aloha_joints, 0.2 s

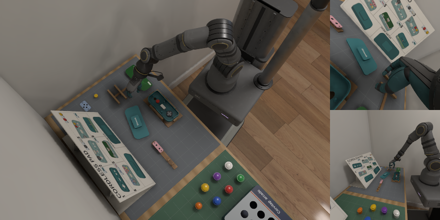R joints 14 16 -41 125 73 34 -100, 366 -263 74, 0 0 -100, 98 -19 0, 16, tips 13 19 104, 13 59 105, 6 36 62. Torso joints 520. Base. Camera 749 165 1275, -31 -21 -93, -61 79 3
[0.238, 0.275, -0.710, 2.182, 1.281, 0.596, -1.751, 0.19, 0.013, 0.019, 0.104, 0.013, 0.059, 0.105, 0.006, 0.036, 0.062, 0.520, 0.000, 0.000, 0.000]

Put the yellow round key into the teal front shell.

[0.254, 0.323, -0.707, 2.130, 1.298, 0.613, -1.712, 0.21, 0.013, 0.018, 0.104, 0.013, 0.060, 0.105, 0.006, 0.036, 0.062, 0.520, 0.000, 0.000, 0.000]
